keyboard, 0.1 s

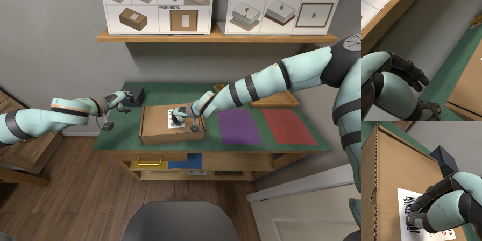R -14 442 334, -10 99 6, -84 -12 53, 0, tips 15 33 104, 18 46 105, 4 46 105. L -204 351 351, 18 90 39, -37 43 -82, 28, tips 12 -19 104, 18 -60 105, 3 -60 105. Base. Head 0 43. Camera 538, 0 79 62, 100 0 0

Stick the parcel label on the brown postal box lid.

R> d1 z10
